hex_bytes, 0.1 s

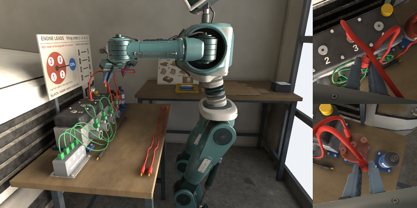R -227 235 1416, -51 86 -6, -34 -14 93, 14. L -283 224 1116, -44 87 24, 68 14 72, 13. Base. Camera 512, -1 31 95, 100 2 0

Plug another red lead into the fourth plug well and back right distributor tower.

877817882803886887FFF8DF85B88F80588278BFFF800800800
